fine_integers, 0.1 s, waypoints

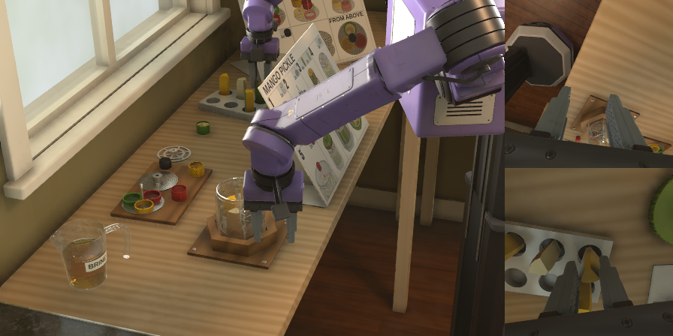R 382 -537 72, 0 0 -100, -97 25 0, 28. L 400 334 167, -2 -21 -98, 99 -12 1, 46. Base. Camera 466 1516 944, -2 -88 -48, -100 4 -3
38236,-53698,7223,19249,-24812,64,2766,40007,33398,16708,22336,19811,-2361,4580,0,0,0

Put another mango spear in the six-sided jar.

37278,-52658,12223,19254,-24815,67,2368,40077,33360,16672,22337,19811,-2358,4579,17,1,2
